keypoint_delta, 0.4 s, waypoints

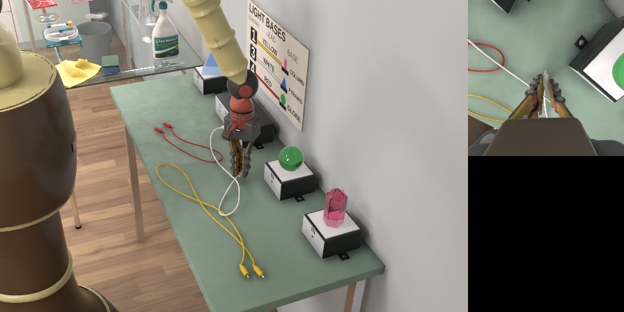R 32 988 1326, 1 100 1, 89 0 -46, 11. Base. Camera 1026, 1 58 82, 100 -1 0

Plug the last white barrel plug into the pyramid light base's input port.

R462468589511500496489500500 B500501500
